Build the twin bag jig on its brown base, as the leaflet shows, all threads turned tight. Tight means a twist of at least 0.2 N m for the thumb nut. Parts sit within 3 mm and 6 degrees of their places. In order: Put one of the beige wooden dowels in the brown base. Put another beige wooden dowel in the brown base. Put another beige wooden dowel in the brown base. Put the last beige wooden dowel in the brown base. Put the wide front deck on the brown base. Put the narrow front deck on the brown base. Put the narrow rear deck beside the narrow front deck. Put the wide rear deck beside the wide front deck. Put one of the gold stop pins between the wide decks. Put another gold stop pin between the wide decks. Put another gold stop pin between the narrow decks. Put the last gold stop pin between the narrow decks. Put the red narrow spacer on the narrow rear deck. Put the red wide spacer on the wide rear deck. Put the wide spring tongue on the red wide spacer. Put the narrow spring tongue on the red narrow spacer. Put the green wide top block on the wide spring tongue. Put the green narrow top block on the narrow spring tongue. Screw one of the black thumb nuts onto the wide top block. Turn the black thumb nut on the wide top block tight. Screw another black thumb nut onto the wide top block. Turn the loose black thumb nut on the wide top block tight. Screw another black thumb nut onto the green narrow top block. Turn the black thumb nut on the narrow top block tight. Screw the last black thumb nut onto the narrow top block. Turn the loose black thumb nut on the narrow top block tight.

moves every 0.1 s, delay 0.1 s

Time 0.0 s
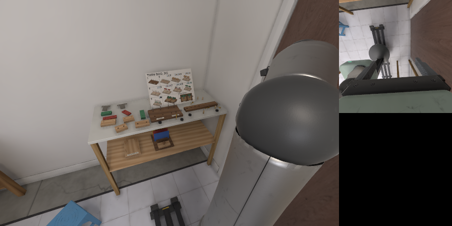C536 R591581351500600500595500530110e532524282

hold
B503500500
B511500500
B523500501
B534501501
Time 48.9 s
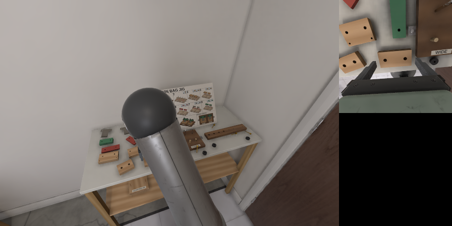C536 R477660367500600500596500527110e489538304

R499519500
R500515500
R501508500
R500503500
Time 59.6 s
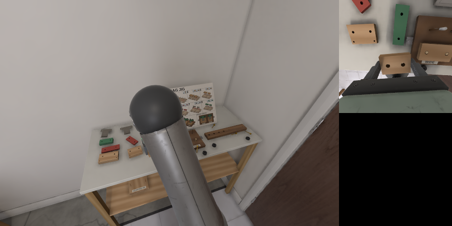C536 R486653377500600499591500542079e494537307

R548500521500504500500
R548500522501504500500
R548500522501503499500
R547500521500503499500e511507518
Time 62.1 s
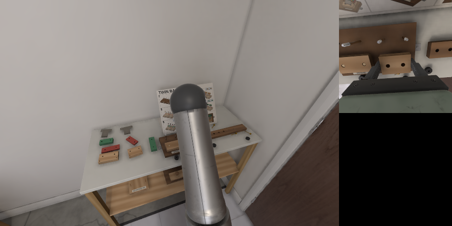C536 R536659399500600500595500530079e512548330

R500505500
R500505500
R500504500
R500504500
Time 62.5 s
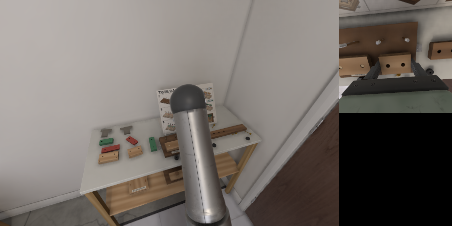C536 R537661399501600500595500530079e512548331

R500505500
R500505500
R500504500
R500502500
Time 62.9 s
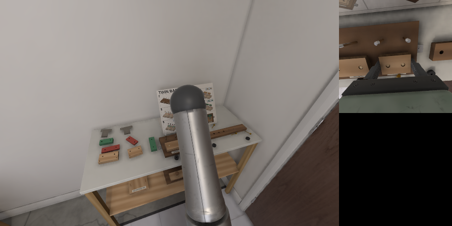C536 R537663399500600500595500530079e512549332

R500502500
hold
hold
R500500500
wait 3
R500500500500500500511
hold
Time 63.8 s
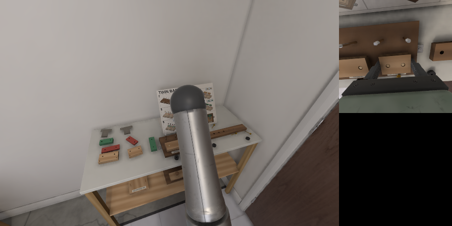C536 R537663399500600500595500530090e512549331

hold
hold
R500498500
R500492500
R498485500
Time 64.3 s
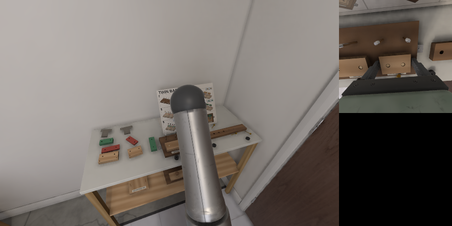C536 R537661399500600500595500530090e512548331

R494479499
R485478497
R469486494500499500500
R456495491
